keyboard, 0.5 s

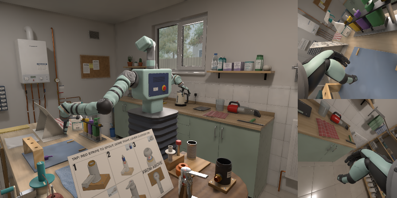R 380 281 1817, 0 100 0, 100 0 -1, 40, tips 12 13 104, 18 66 105, 3 66 105. L -572 420 1150, -14 99 -6, 42 0 -91, 39, tips 13 -14 105, 18 -65 105, 3 -65 105. Base. Camera 571, 0 17 99, 100 1 0

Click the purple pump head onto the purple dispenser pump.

L> a62 f49 s92 k2 q4 j4
